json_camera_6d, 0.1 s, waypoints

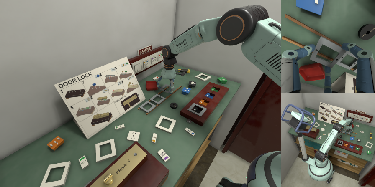R 181 -37 858, 6 80 60, -71 46 -54, 81, tips 0 -46 146, 43 24 147, -44 24 147. Base. Camera 547, -6 -80 -60
{"arm": {"position": [0.181, -0.037, 0.858], "rotation": [0.704, 0.394, -0.591, -0.708, 0.459, -0.538], "gripper": 0.081, "thumb": [0.000, -0.046, 0.146], "index": [0.043, 0.024, 0.147], "middle": [-0.044, 0.024, 0.147]}, "base": [0.000, 0.000, 0.000]}

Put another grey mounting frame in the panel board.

{"arm": {"position": [0.192, -0.045, 0.842], "rotation": [0.704, 0.390, -0.593, -0.707, 0.462, -0.535], "gripper": 0.066, "thumb": [0.000, -0.042, 0.146], "index": [0.031, 0.020, 0.145], "middle": [-0.030, 0.019, 0.145]}, "base": [0.000, 0.000, 0.000]}
